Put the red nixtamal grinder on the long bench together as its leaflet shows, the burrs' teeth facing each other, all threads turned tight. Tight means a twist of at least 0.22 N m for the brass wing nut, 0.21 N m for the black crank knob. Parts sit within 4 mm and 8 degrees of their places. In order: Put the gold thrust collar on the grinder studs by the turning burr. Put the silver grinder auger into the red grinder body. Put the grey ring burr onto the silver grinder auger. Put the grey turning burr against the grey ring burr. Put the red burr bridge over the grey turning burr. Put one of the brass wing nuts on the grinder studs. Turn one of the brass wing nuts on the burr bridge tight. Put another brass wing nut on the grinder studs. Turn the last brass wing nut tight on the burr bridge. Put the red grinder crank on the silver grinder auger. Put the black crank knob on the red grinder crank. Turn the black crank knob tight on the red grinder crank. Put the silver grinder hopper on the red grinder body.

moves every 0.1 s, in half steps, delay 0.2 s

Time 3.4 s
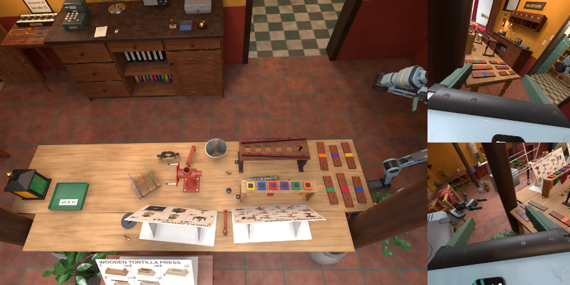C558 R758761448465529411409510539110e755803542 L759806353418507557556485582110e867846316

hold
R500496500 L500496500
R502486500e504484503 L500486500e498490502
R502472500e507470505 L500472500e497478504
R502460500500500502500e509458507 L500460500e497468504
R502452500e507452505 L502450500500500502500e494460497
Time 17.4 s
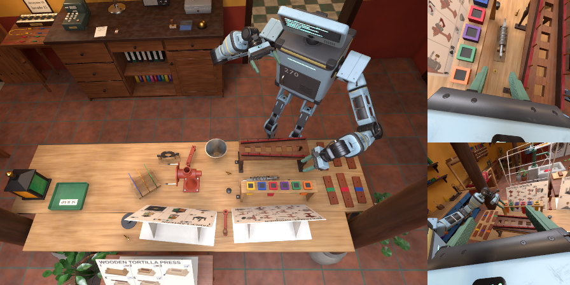C558 R560723494540529413408510461110e496765570 L607807399443582499498500600046e697788439

L494564501
L498564500
L500566500
L500564500
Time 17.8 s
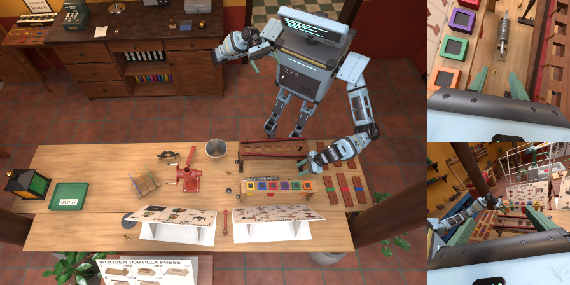C558 R560723494540529413408510461110e496765570 L605821399443582499499500600046e697793442

L502560502
L502554502
L500552500
L500548502
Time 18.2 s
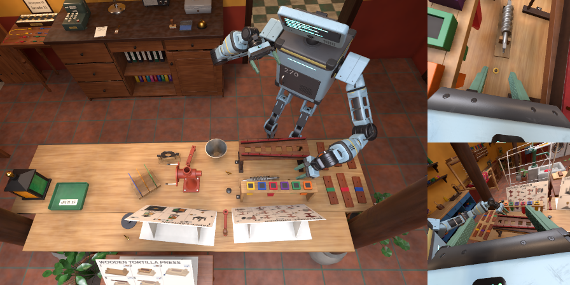C558 R560723494540529413408510461110e496765570 L605834400443582499499500600046e697798445

L500536502
L500524500
L500514500
L500506500
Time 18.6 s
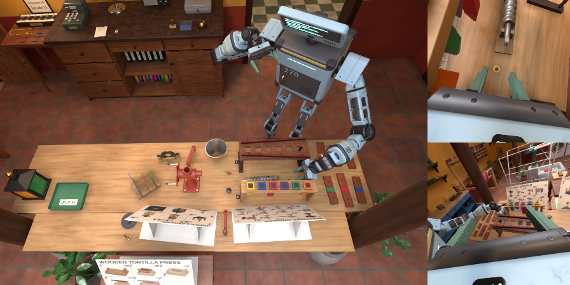C558 R560723494540529413408510461110e496765570 L605843400443582499499500600046e696801447

L500502500
hold
hold
hold
L492516499
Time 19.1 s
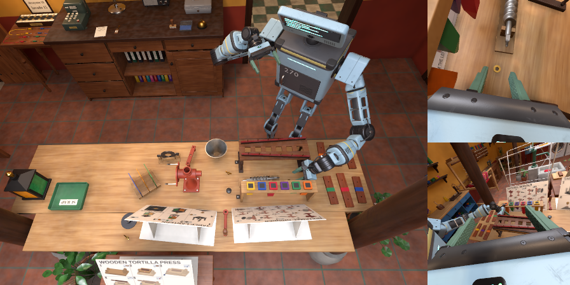C558 R560723494540529413408510461110e496765570 L605845400443582499498500600046e696801448

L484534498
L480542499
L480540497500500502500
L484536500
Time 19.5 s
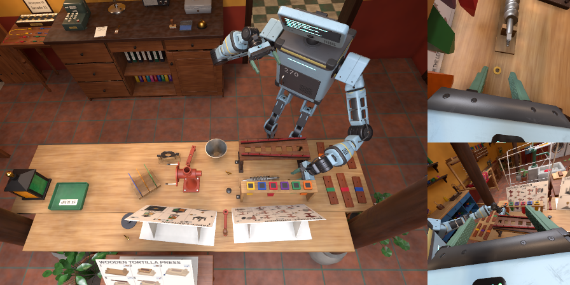C558 R560723494540529413408510461110e496765570 L603849400443582499498500600046e694802448

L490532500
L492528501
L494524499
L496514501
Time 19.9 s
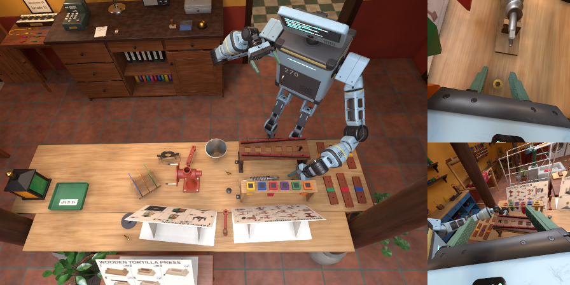C558 R560723494540529413408510461110e496765570 L599857399442582499499500600046e689805449

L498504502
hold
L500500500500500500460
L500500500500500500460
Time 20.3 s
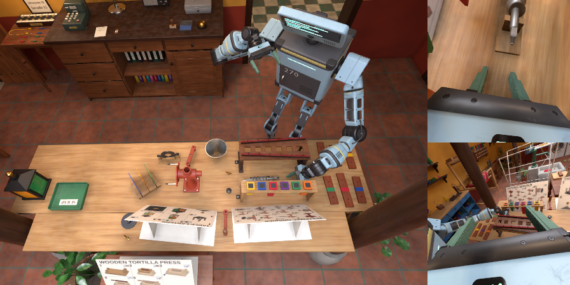C558 R560723494540529413408510461110e496765570 L599859400442582499498500600046e688806450

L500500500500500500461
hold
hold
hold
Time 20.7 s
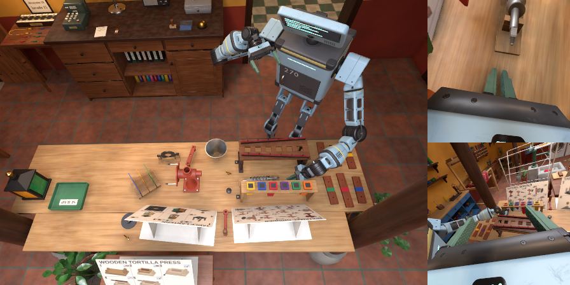C558 R560723494540529413408510461110e496765570 L599859400442582499498500600003e688806450

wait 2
L510482503500500500512e512502504
L521466507500500500525
L533460507
L542462506500500500517
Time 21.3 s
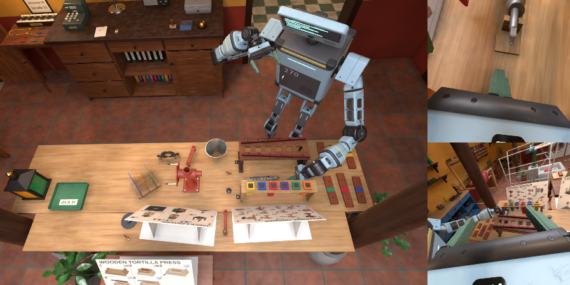C558 R560723494540529413408510461110e496765570 L599858400442582499498500600002e689806450

L550464503
L554470502500500500509
L554474502
L552474502502500500504
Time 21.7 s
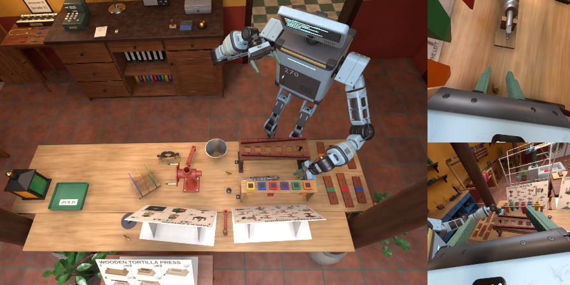C558 R560723494540529413408510461110e496765570 L608850401442582499498501600033e699803450

L540478500
L526486500
L514494500
L506496499
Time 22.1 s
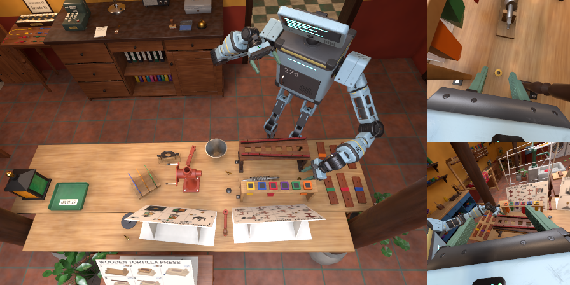C558 R561723494540529413408510461110e496765570 L619844401442582499498500600046e709799451

L502500500
hold
hold
hold
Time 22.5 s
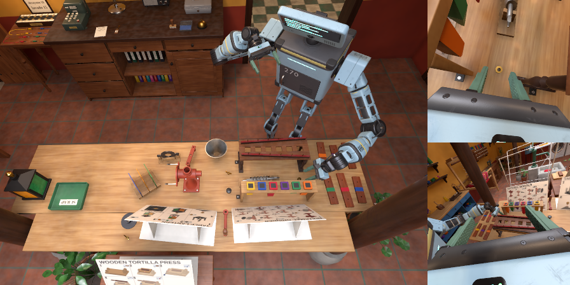C558 R560723494540529413408510461110e496765570 L621843401442582499498500600046e711798451

L492518501
L484538502500502500500
L479548503
L482548501
L485544504
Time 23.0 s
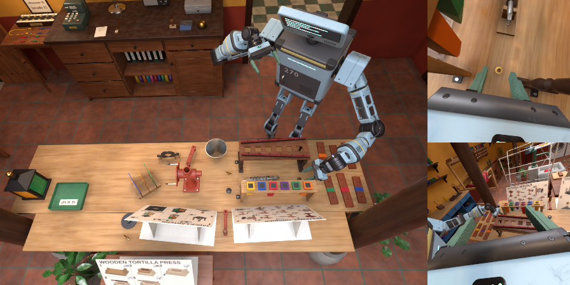C558 R561723494540529413408510461110e496765570 L619847402442582500499500600046e709800452

L489534504
L491528505498500498500
L491526505
L495516503500500500500
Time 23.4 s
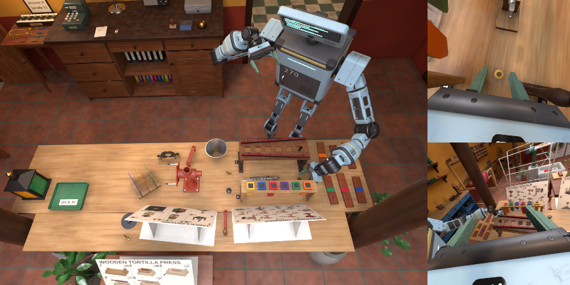C558 R560723494540529413408510461110e496765570 L616856402442582500499500600046e704804453

hold
L500500498
L500498498500500500460
L500500500500500500460
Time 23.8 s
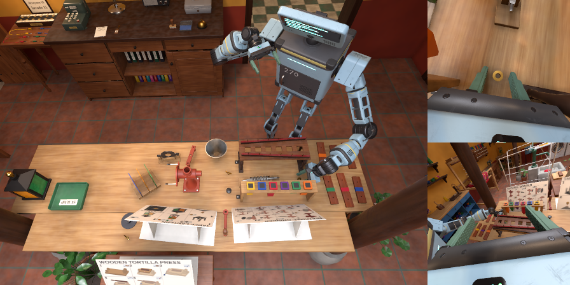C558 R560723494540529413408510461110e496765570 L615860403443582500499500600046e703805453

L500500500500500500464
hold
hold
hold
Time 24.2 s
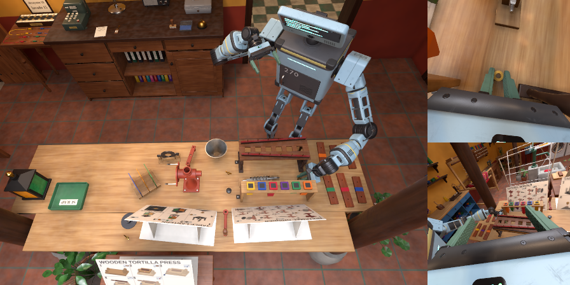C558 R560723494540529413408510461110e496765570 L615860403443582500499500600020e703805453

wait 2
L499484496
L500466490500502502500
L499446492
L501436496500500500500
L500422498
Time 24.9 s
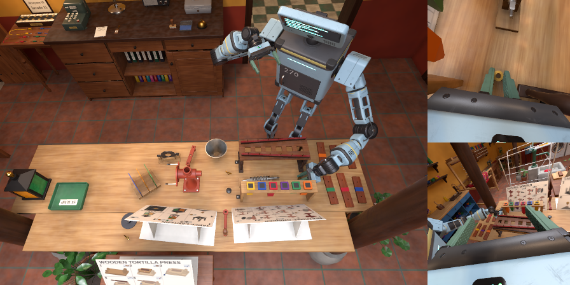C558 R560723494540529413408510461110e496765570 L615856402442582500500500600019e703804452

L500416498
L499410504
L500408510e510476487
L500402510
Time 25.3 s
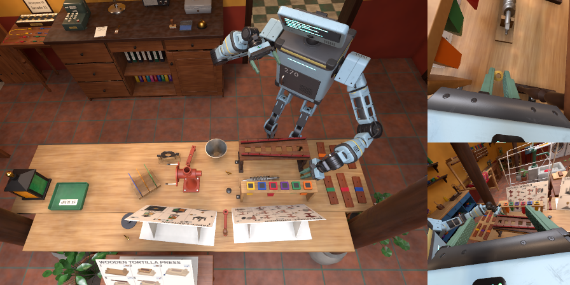C558 R560723494540529413408510461110e496765570 L615840401442582499500500600019e706798449

L501400508
L503396507
L510400514
L524410532
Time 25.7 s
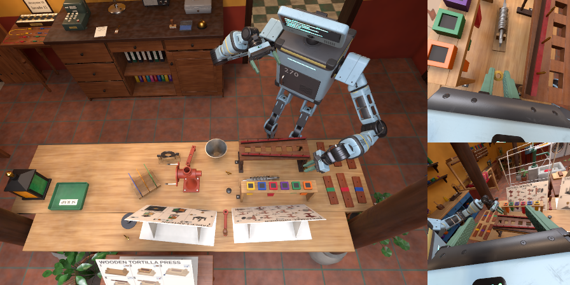C558 R560723494540529413408510461110e496765570 L615820403442582499500500600019e708792445

L537424550
L542438557
L540448555
L530462543
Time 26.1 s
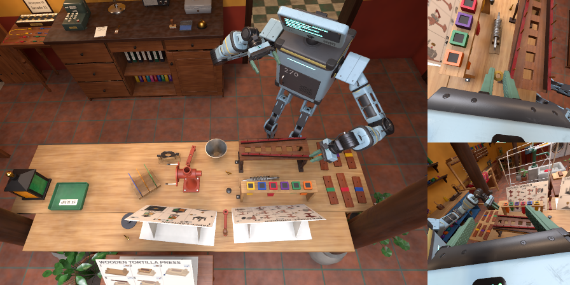C558 R560723494540529413408510461110e496765570 L619800409443582499500501600019e713784444

L518476527
L508490513
hold
L500500500
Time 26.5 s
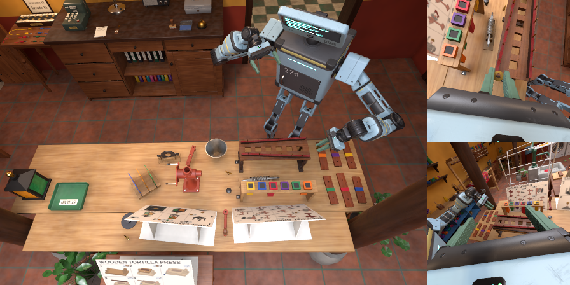C558 R561723494540529413408510461110e496765570 L626791418443582499500501600019e722778446

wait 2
B500499501
B500497503
B501495505
B501493507
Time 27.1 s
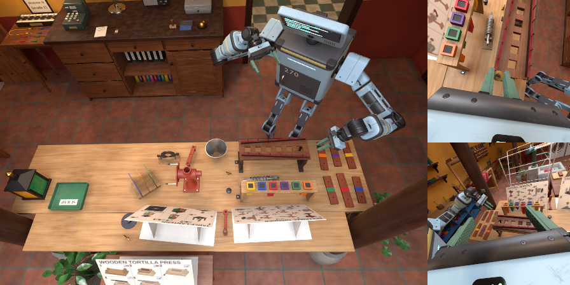C558 R560723494540529413408510461110e496765570 L627791419443582500500500600019e722778446

B501491509
B501489511
B502487514
B502485516
